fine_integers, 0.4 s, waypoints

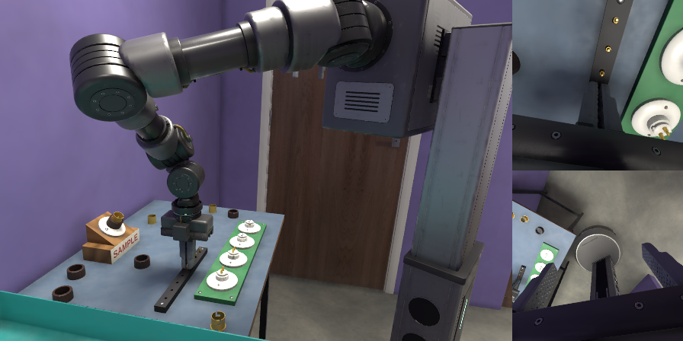R 453 -239 485, 0 0 -100, -26 -97 0, 110. L 337 380 30, 0 0 -100, -86 -52 0, 3. Camera -242 795 453, 65 -72 -26, -74 -68 4
45316,-23917,48474,-31135,4119,-11,11000,33685,37984,3001,27359,-15423,-47,326

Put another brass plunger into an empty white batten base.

45319,-23889,48477,-31134,4117,-8,11000,33664,37230,6492,27374,-15407,-36,0
